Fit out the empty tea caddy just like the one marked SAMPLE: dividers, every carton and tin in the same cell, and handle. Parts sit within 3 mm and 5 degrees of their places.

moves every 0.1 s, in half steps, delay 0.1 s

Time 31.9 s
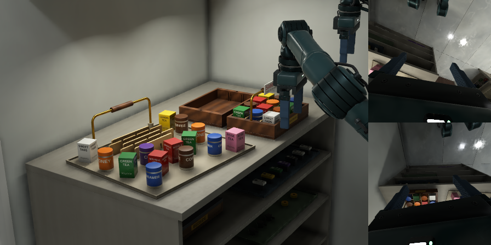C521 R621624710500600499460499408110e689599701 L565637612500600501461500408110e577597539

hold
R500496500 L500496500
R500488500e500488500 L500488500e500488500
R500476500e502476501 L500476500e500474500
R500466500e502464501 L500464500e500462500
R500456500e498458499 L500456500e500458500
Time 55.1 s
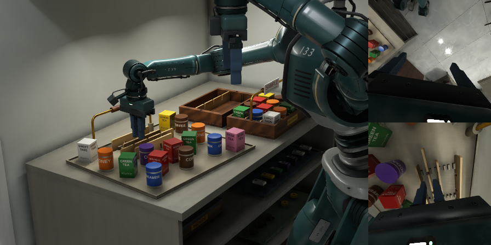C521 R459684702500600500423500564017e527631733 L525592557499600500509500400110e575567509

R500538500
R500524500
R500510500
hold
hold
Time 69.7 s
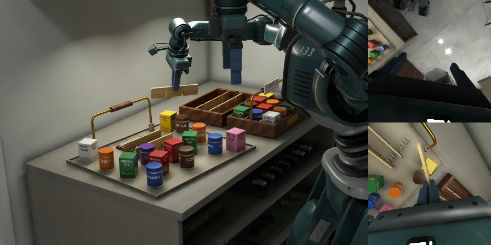C521 R487658750489597521467477592005e564612762 L525592557499600500509500400110e575567509

R568500590491534495500
R568500590491534495500
R570498588491534495500
R570498588490534497500
R568500590491534498500
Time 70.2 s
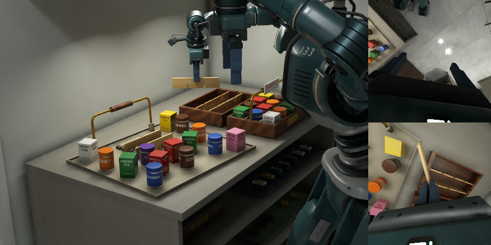C521 R507658776500599513500487599005e581599765 L525592557499600500509500400110e575567509

R567500589493534496500
R568500587491532495500
R568500587491534495500
R567502589491534495500
R564512583491534495500
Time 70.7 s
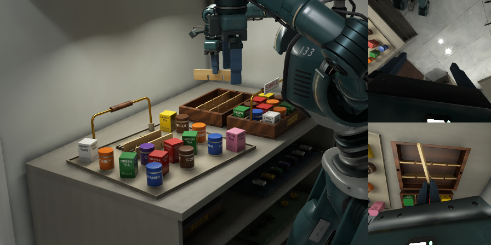C521 R525658800506600504531495595005e588593764 L525592557499600500509500400110e575567509

R550544565493532496500
R533572542493530496500
R516572521495522496500
R505554507498512499500
R500528500500506500500
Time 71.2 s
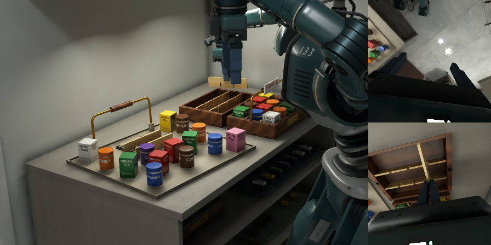C521 R534672812509599495554500584005e583598765 L525591557499600500509500400110e575567509

R501510498500502500500
hold
R500500500
R500500500500500500490
R500504500
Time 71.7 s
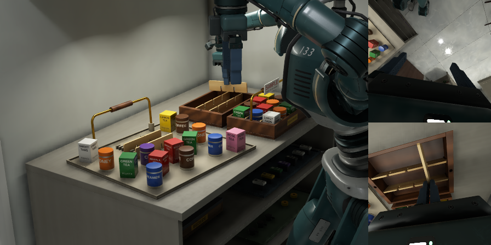C521 R534674812509599495555500584005e582599765 L525592557499600500509500400110e575567509

R501508498497500500500
R501512498
R500512500
R500512500
R500510500
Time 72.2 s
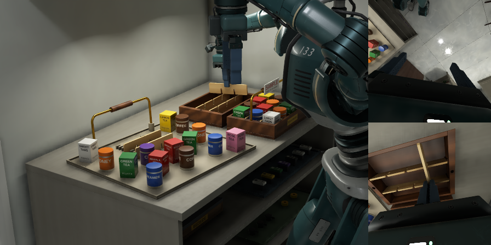C521 R534677812509599493555501584004e581600765 L525592557499600500509500400110e575567509

R499510502
R497510503
R497512500503500503500
R498512499505500507500
R500510500506500508500
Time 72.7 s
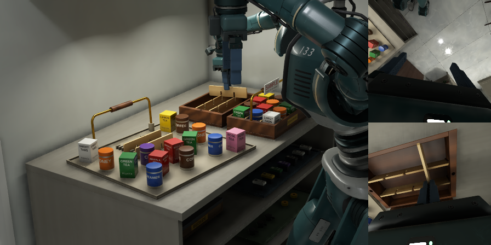C521 R534680812508600495555500584004e581601765 L525592557499600500509500400110e575567509

R500510500505500507500
R501512498503500505500
R501512498502500504500
R503510500502500504500
R503510500
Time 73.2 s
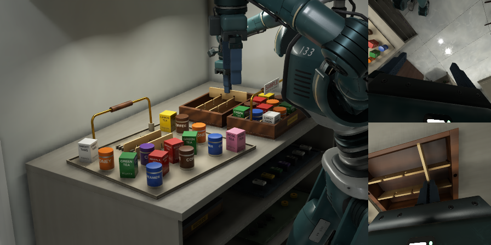C521 R534683812502600498555501583004e584598765 L525592557499600500509500400110e575567509

R503512500
R498512499
R500512500
R500512500
R500512500
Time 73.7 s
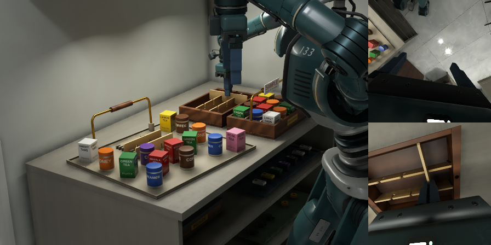C521 R535686812501600498555501583004e583599765 L525592557499600500509500400110e575567509

R500510500
R500510500
R500512500
R500512500
R500510500
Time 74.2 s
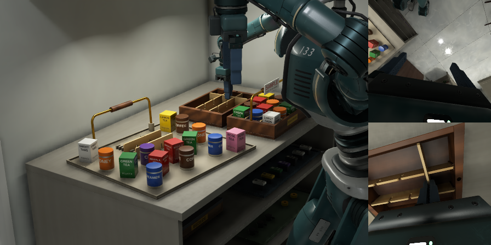C521 R535689812501600498555501583004e582600765 L525592557499600500509500400110e575567509

hold
hold
R499502502500500500500
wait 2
R500502500
R500502500500500500513
hold
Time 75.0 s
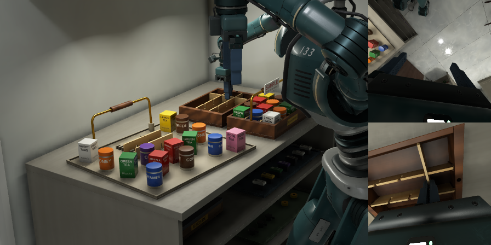C521 R535689812501600499555501583004e582600765 L525592557499600500509500400110e575567509

hold
hold
hold
R500494500
R501486498
R501474498
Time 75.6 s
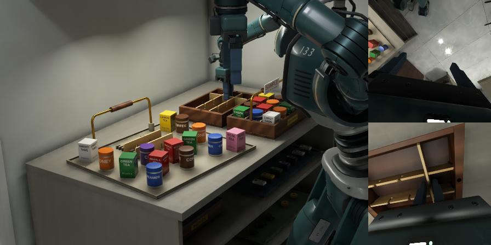C521 R535689812501600499555501583017e582600765 L525592557499600500509500400110e575567509

R498462499
R489450485500490500500
R474442466500478500500
R458452444500468500500
R443472427500466500500
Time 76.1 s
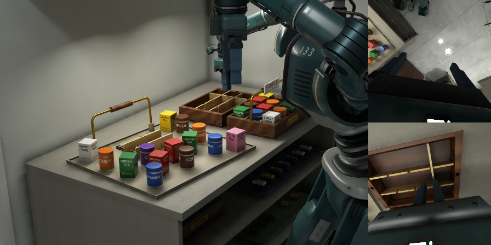C521 R532678808501600499549501587017e586595764 L525591557499600500509500400110e575567509

R436488417500464500500
R433496414500464500500
R433500414498464499500
R433502414498464499500
R433502414499466502500
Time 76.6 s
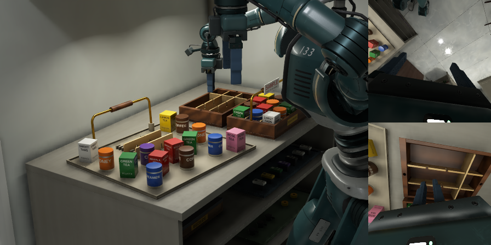C521 R516674787501600500518500598017e584596765 L525592557499600500509500400110e575567509

R433502414499466502500
R435500415500466500500
R433502414500464500500
R433502414500464500500
R435502415500464500500
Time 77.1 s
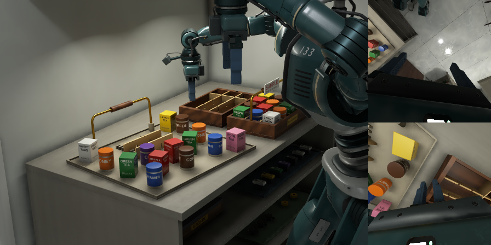C521 R499674764501600500486500599017e573607764 L525591557499600500509500400110e575567509

R435500415500466500500e437546479
R436500414499466502500
R433500414499464502500
R433502414500464500500
R433502414500464500500
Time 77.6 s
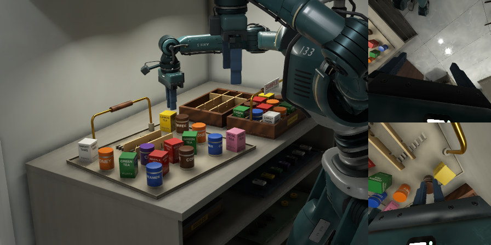C521 R482674741501600500454501589017e555620758 L525591557499600500509500400110e575567509

R436502414500466500500
R436502417500466500500
R437504420500466500500
R450514435500474500500
R467522455502484501500
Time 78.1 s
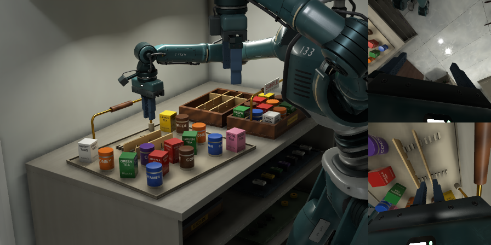C521 R465674719501600500428501570017e535626743 L525592557499600500509500400110e575567509

R484518479
R495508493499498502500
hold
hold
R500512500
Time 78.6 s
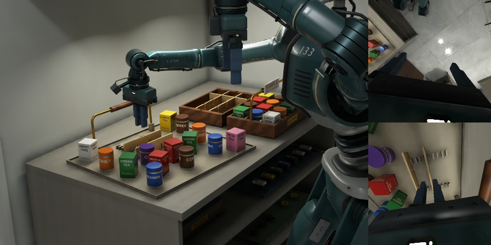C521 R460677713501600500423500564017e531628738 L525592557499600500509500400110e575567509

R497524500
R497532500
R497534500
R500542500
R502546501
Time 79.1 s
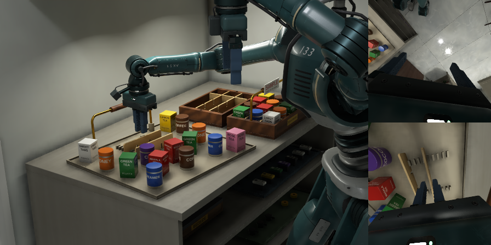C521 R460683713500600500423500564017e531630738 L525592557499600500509500400110e575567509

R500542500
R500532500
R500516500
R500504500
hold
